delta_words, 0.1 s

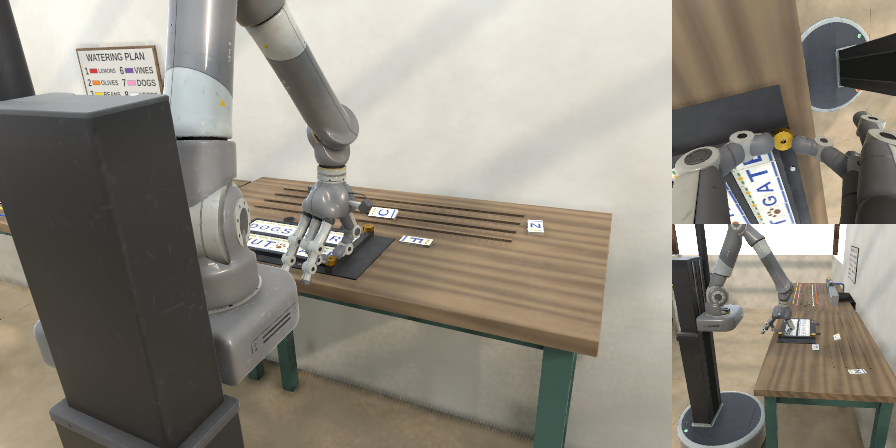R -44 491 990, -9 99 -8, -69 -12 -72, 20, tips 0 -24 158, 30 98 175, 0 20 159, -30 101 174. Base. Camera 1382, -2 38 92, 100 6 0

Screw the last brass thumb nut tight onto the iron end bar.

R down 1 tipaway 0 close 15t500509495i500500500m500486493r500500500 B500500500
